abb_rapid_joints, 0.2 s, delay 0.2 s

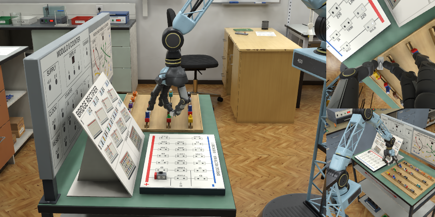R joints -5 44 -11 101 14 37 41, 732 -26 103, -2 2 -100, 57 -82 -2, 11, tips 0 -19 175, 30 95 176, 0 15 177, -30 95 176. Torso joints 620. Camera 1096 1321 630, -22 -91 -35, -97 23 -1
MoveAbsJ [-5.2,44.1,-10.5,101.2,13.9,36.9,41.2], vmax, fine, tool0;
g_MoveTo 10.6;
Set_thumb [0.0,-18.8,175.0];
Set_index [30.3,95.1,176.2];
Set_middle [0.0,15.1,177.5];
Set_ring [-30.3,95.0,176.2];
Set_torso [619.8];

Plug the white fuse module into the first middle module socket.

MoveAbsJ [-16.2,46.4,-14.7,97.2,19.4,39.5,62.3], vmax, fine, tool0;
g_MoveTo 0.1;
Set_thumb [0.0,10.2,160.0];
Set_index [30.3,94.9,176.3];
Set_middle [0.0,-28.9,150.4];
Set_ring [-30.3,94.9,176.3];
